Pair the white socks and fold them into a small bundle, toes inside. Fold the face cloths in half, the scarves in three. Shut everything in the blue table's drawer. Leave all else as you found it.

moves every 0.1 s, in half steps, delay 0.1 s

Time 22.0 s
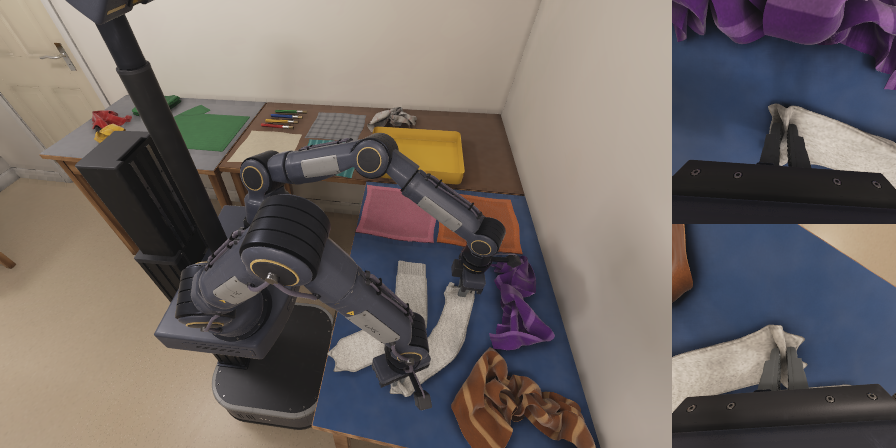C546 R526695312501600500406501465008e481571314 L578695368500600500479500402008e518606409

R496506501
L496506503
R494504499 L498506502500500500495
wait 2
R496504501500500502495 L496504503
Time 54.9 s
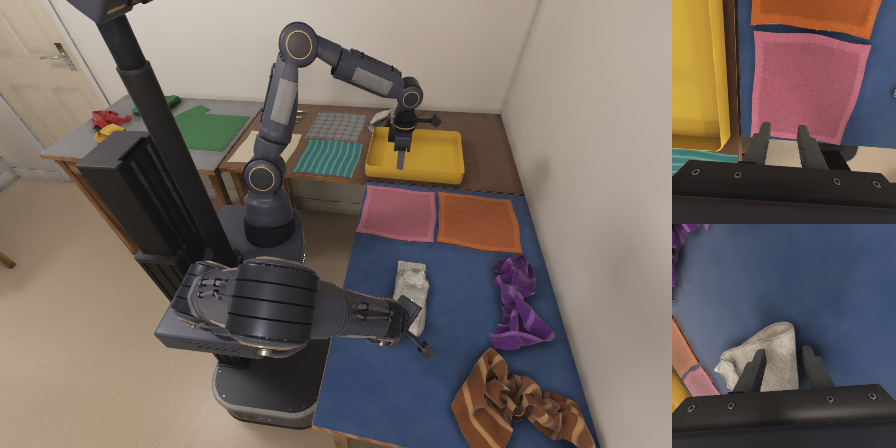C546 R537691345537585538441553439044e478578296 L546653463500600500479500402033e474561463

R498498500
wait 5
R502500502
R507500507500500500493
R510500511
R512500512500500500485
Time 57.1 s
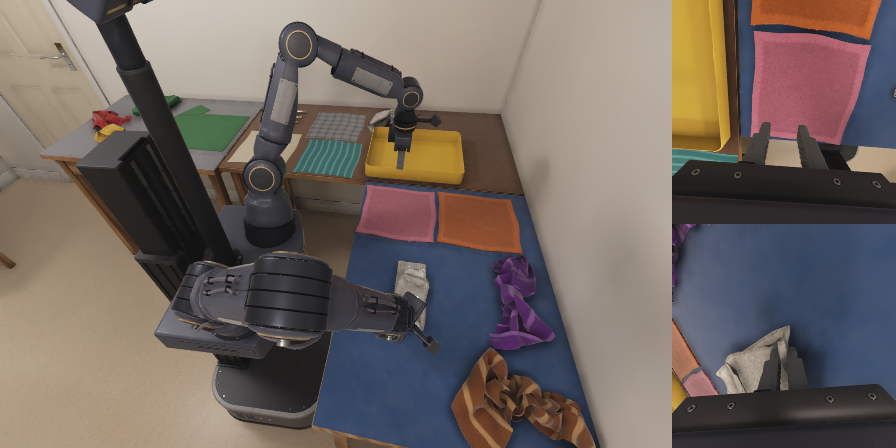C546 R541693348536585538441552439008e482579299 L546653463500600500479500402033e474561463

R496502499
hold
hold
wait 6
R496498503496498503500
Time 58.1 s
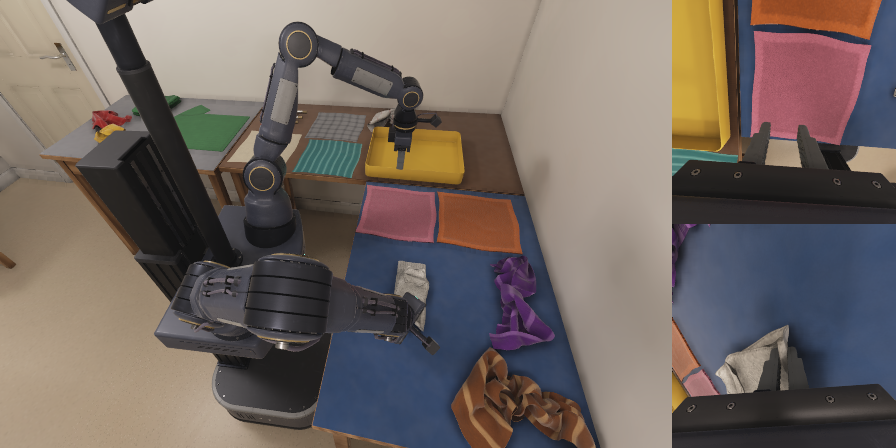C546 R541693348536585538441553439008e482579299 L546653463500600500479500402033e474561463

R497492505495496505500
R499482508491494507500
R500476512487492510500
R501470520486488512500
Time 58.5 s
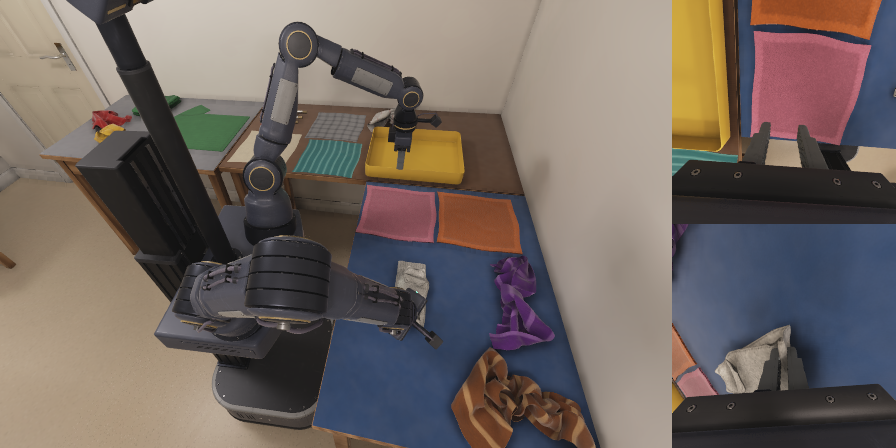C546 R541690349531589534441546433008e481575307 L546653463500600500479500402033e474561463

R501466524484486514500
R503464524484484512500
R504464526482484513500
R504470528482482513500
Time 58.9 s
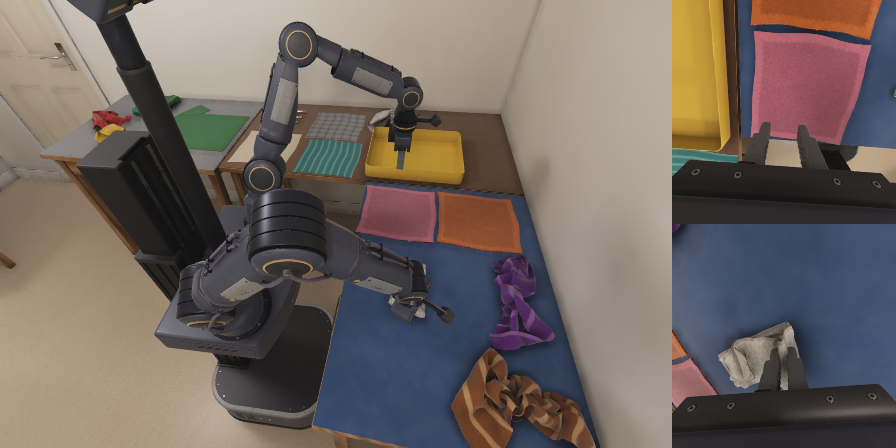C546 R542683355519595526445532423008e481570319 L546653463500600500479500402033e474561463

R504474530482482513500
R504476528479482511500
R502476530479482511500
R502478530479482509500
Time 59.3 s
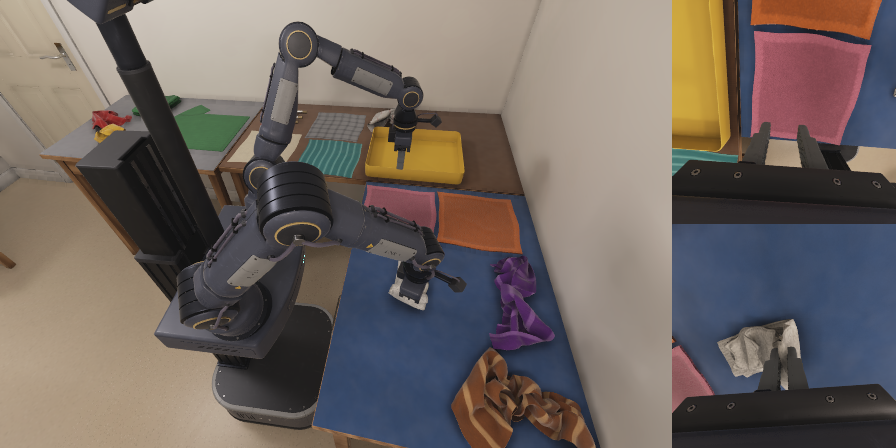C546 R543678361508599514454516412008e482569330 L546653463500600500479500402033e474561463

R504482528479482509500
R504486528477482509500
R502490528477482511500
R500494528479484509500
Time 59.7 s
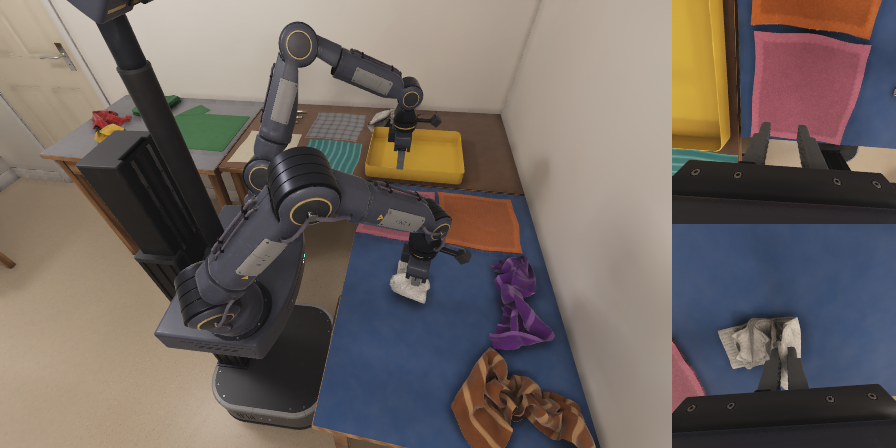C546 R544675367500600498466498406008e485572341 L546653463500600500479500402033e474561463

R502498526477484507500
R502502526477484505500
R501506524477484505500
R501508524474484504500
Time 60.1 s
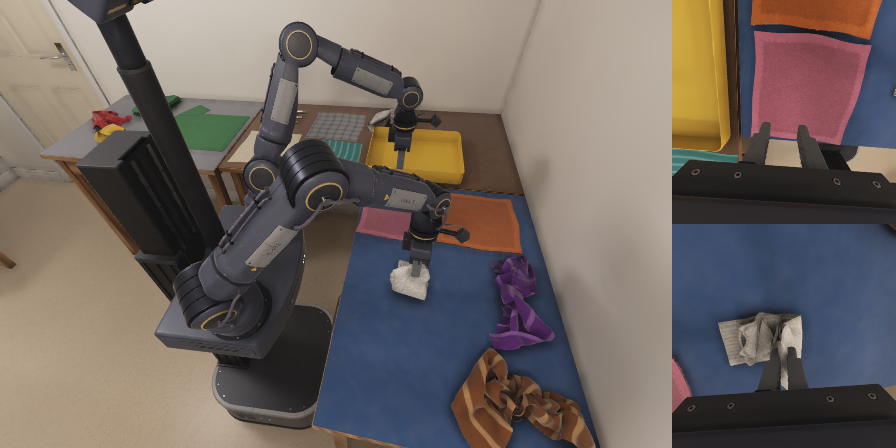C546 R544675373496598481477481405008e488576353 L546653463500600500479500402033e474561463

R503510524474484504500
R503510524477484505500
R503512524477484505500
R502514526476482503500
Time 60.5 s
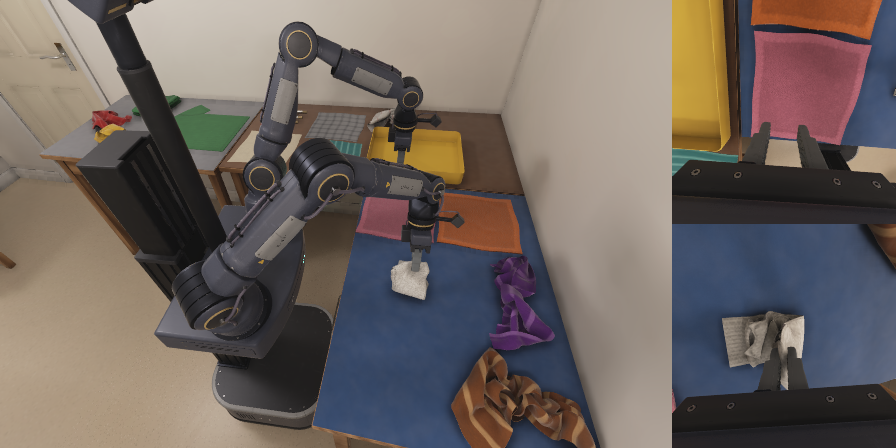C546 R546678378496593463489463408008e490584364 L546653463500600500479500402033e474561463

R502516528476482501500
R502520526476482501500
R502524526478482501500
R501524524482484500500
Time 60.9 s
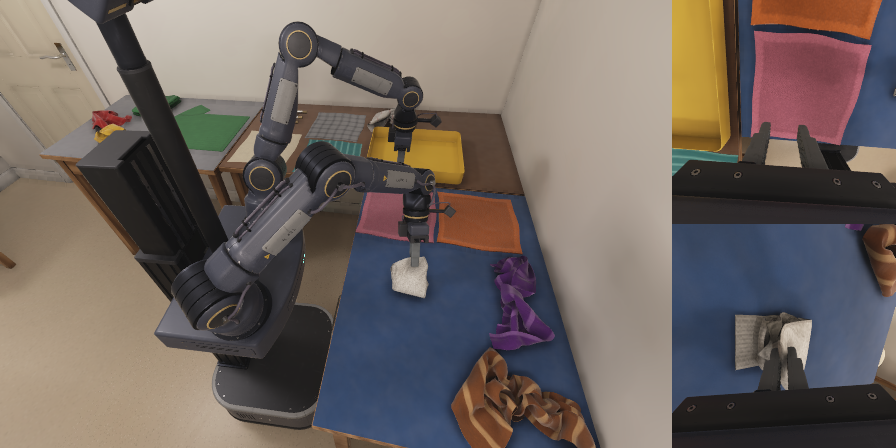C546 R546682384500585448502448415008e490593376 L546653463500600500479500402033e474561463

R502522518486488498500
R502516512492492497500
R501512508496494499500
R498506502
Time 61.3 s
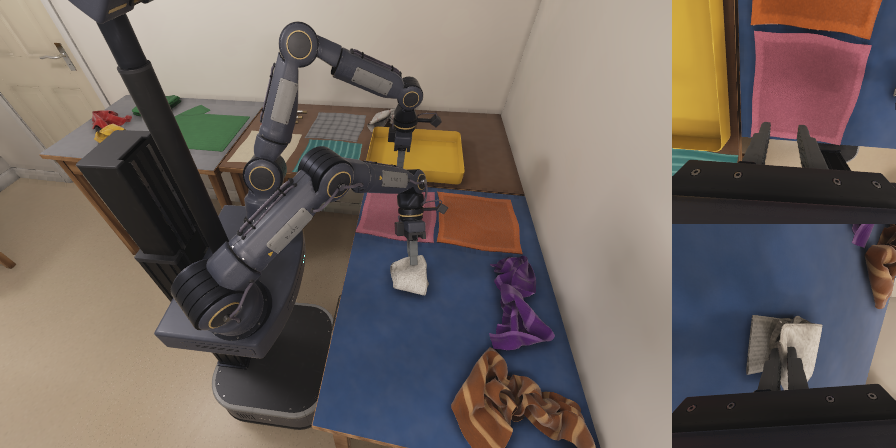C546 R547686388505581442507442419008e490598381 L546653463500600500479500402033e474561463

hold
hold
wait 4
R499498496
hold
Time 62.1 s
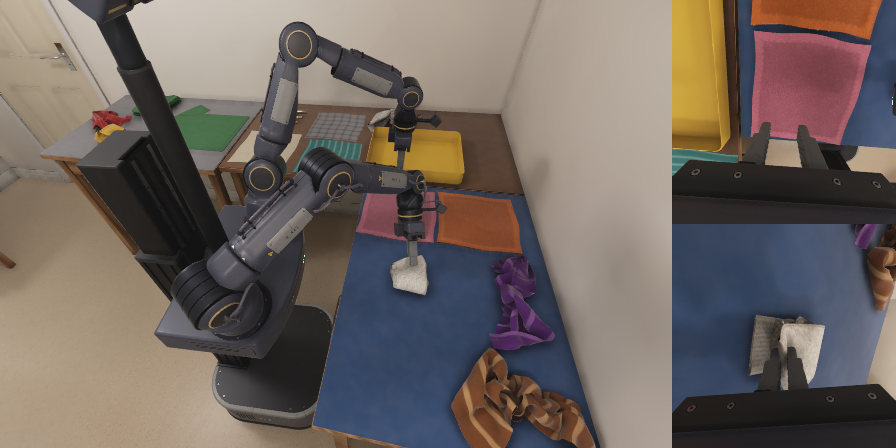C546 R547686387505581442507441419008e490598382 L546653463500600500479500402033e474561463

hold
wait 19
R498500500498504500500
R498500502494508501500
R499502506490514501500
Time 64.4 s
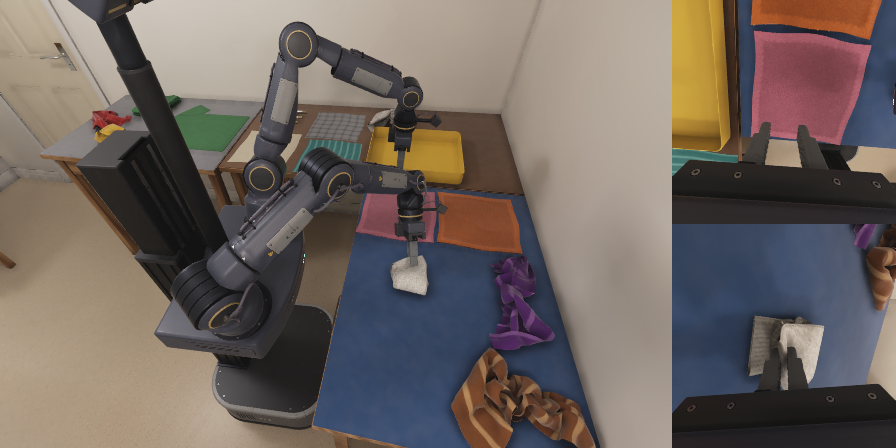C546 R547686388504581441506441420008e490600382 L546653463500600500479500402033e474561463

R499500508488518502500
R499502508486520502500
R499500506486520500500
R499502506486522500500
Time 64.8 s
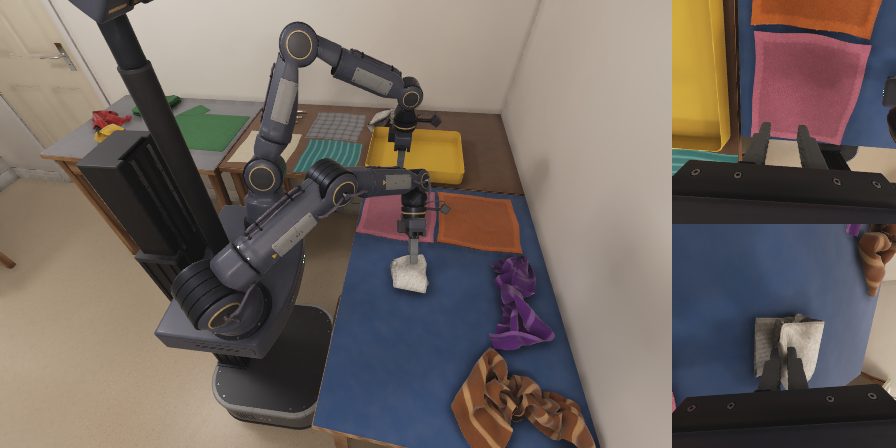C546 R547687389495575434497434425008e493613386 L546653463500600500479500402033e474561463

R499500506486522502500
R499502506486520502500
R497500505
R494500501496504501500
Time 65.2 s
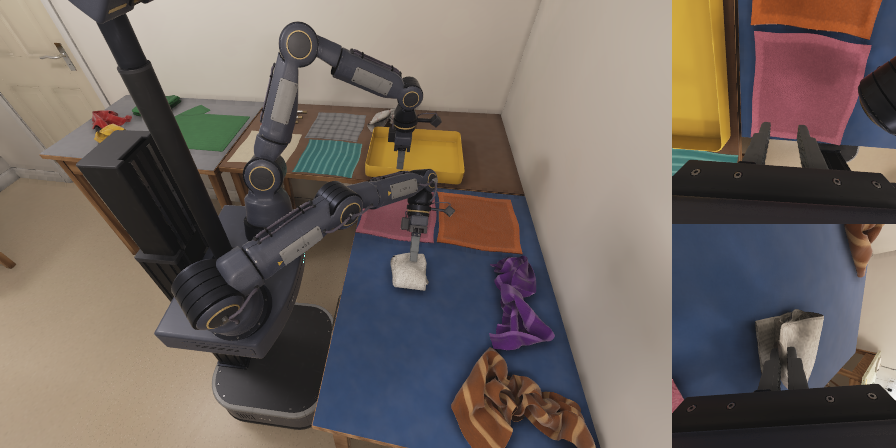C546 R548687391484568429487427433008e495632387 L546653463500600500479500402033e474561463

hold
hold
hold
hold
hold
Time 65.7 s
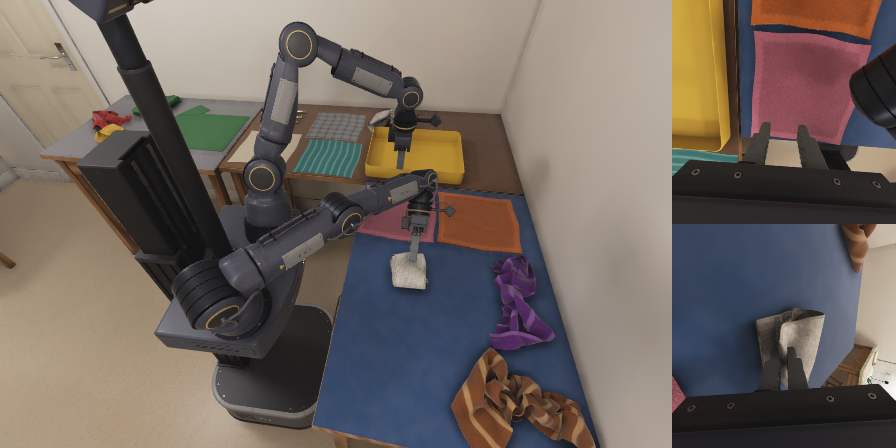C546 R548687392483567428486426434008e495633387 L546653463500600500479500402033e474561463

R495498497
hold
hold
hold
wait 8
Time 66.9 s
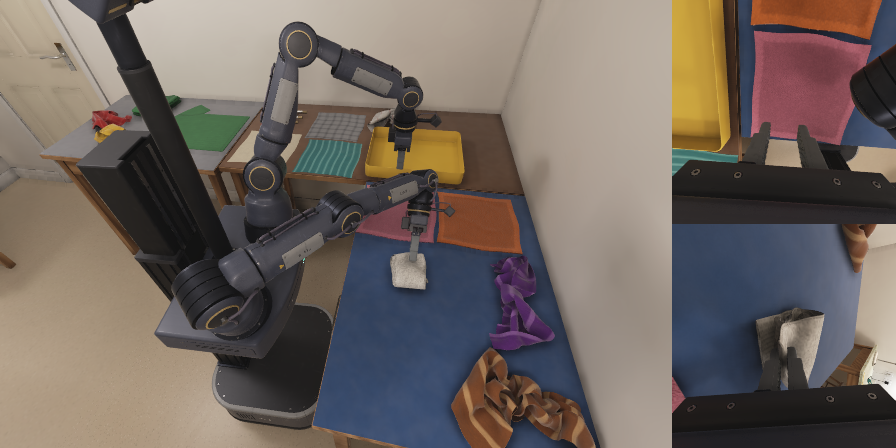C546 R547687391483567428486426434008e495632387 L546653463500600500479500402033e474561463

R496500499500500500506
R496502499500500500515
hold
R498502498500500500517e497506506
R496500499e488508514
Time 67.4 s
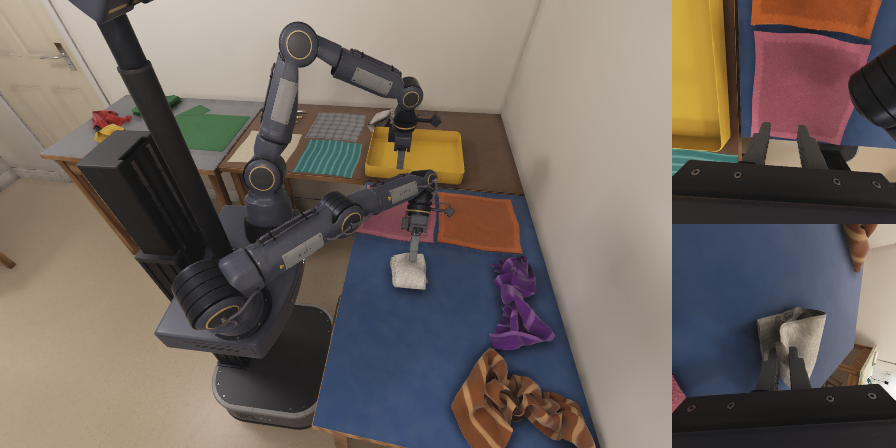C546 R547688392483567428487426434024e495633388 L546653463500600500479500402033e474561463

R496494503e486510516
R496492503502500498500e489510512 Le502502502
R498496500
R497498496500500500500
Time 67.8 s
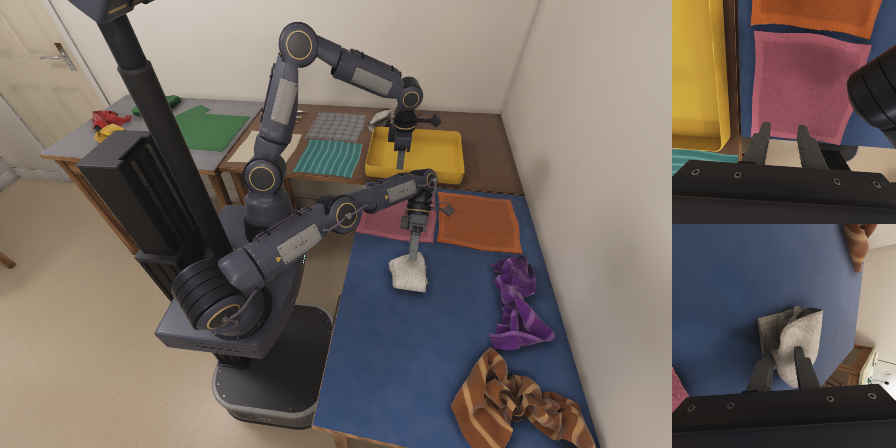C546 R547687392484568428486427434025e493634391 L546653463500600500479500402033e474561463

hold
hold
hold
hold
R498490498508500497500
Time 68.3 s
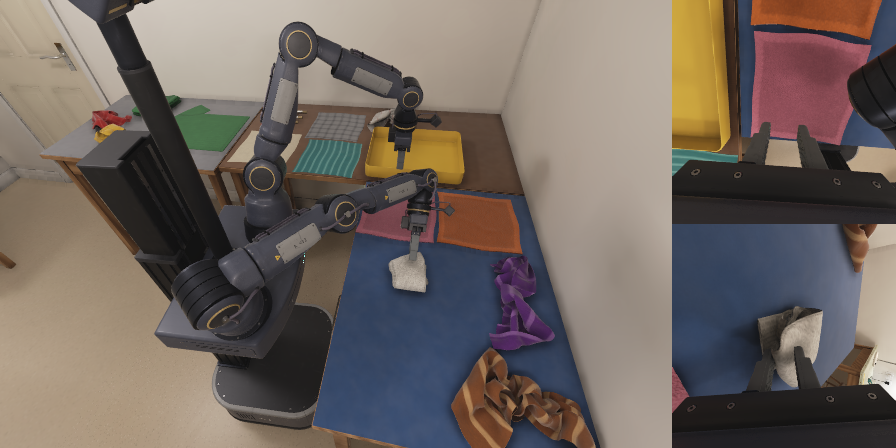C546 R547687392484568428486426434025e493635390 L546653463500600500479500402033e474561463

R498480500516502496507
R497466505523502493500
R499464504531502492510
R499462506535502491500
